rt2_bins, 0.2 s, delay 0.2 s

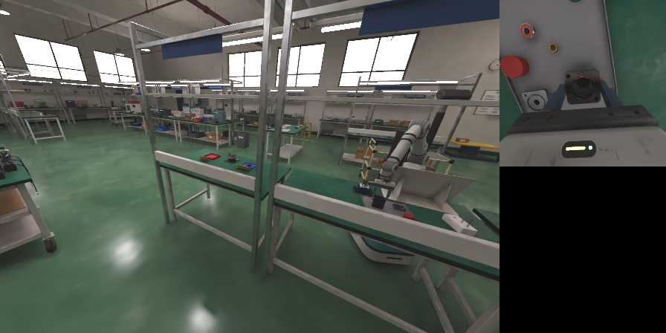R 441 -470 880, 18 -9 -98, -45 -89 0, 66. Base. Camera 1557 -1317 1492, -93 -8 -37, -10 99 3

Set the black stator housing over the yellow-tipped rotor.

0 114 129 149 129 129 101 125 128 128 128
